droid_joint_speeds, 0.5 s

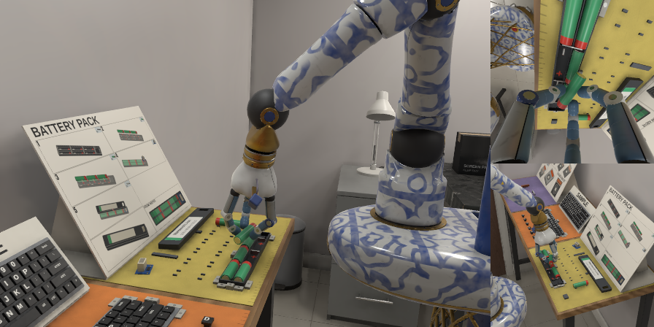R joints -86 31 -61 125 21 37 33, 397 161 59, 17 -19 -97, 93 -31 22, 20, tips 0 -20 147, 14 10 145, -14 10 145. Torso joints 520. Camera 256 968 378, 17 -96 -22, -98 -18 3

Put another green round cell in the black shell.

[-0.11, -0.05, 0.11, 0.12, -0.12, -0.25, -0.19, 0.96, 0.000, 0.000, 0.000, 0.000, 0.000, 0.000, 0.000, 0.000, 0.000, 0.000]
